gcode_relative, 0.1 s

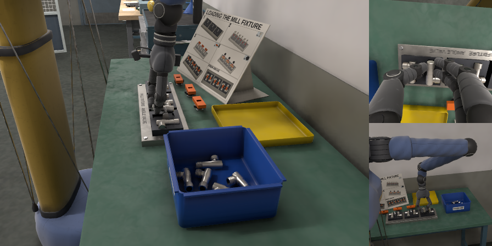R 421 -439 79, -14 -3 -99, -15 99 -1, 13, tips 0 -18 176, 15 18 178, -15 18 178. Base. Camera 485 -1256 456, 2 88 -47, 100 -2 0

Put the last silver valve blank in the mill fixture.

G91 G1 X-0.1 Y0.8 Z-2.2 A0.0 B0.0 C0.0 S0.3
